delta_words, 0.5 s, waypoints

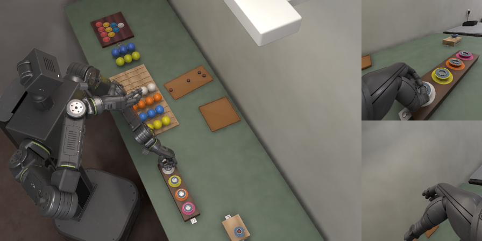R -225 1144 844, 35 28 90, 93 4 -37, 81, tips 13 -10 103, 18 89 104, 3 90 105, -11 90 102, -24 88 86. L -111 1696 793, 6 84 -55, -100 1 -9, 0, tips 16 -32 89, 16 -47 89, 5 -36 63, -8 -34 55, -18 -32 50. Base. Camera 1729, -3 85 52, 100 3 0

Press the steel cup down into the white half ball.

R right 4 down 1 tipaway 0 L right 1 up 41 away 8 tipleft 1 open 11t498511502i499488503m500500498r500500499l500499500 B500500500
